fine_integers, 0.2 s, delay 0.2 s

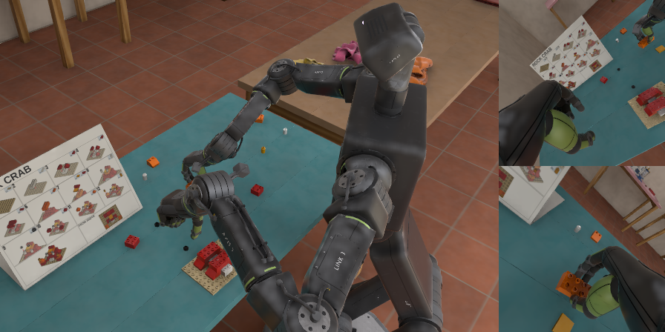R 542 -130 68, 1 -2 -100, 93 -36 1, 26, tips 15 25 124, 24 65 125, 6 66 125, -10 41 57, -21 40 52. L 401 288 335, 0 0 -100, -90 44 0, 22, tips 15 -21 124, 15 -73 125, 6 -44 74, -10 -40 66, -22 -40 59. Base. Camera 93 977 1164, 18 -74 -65, -96 -27 4
54243,-13012,6822,25724,17709,-38,2561,1460,2498,12400,2376,6543,12521,568,6576,12481,-962,4102,5696,-2127,4049,5199,40081,28835,33460,16616,-26604,26,2248,1458,-2089,12418,1486,-7320,12509,623,-4355,7399,-999,-4020,6568,-2159,-3956,5931,0,0,0

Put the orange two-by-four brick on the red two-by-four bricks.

48970,-3875,9464,19512,24436,46,1061,1771,5513,11374,2151,4882,11944,525,5123,11889,-1043,4276,5578,-2108,4099,5149,40089,28807,33460,16624,-26609,6,2280,1468,-2076,12420,1476,-7277,12504,600,-4375,7451,-1000,-4023,6583,-2140,-3956,5934,7,-3,2
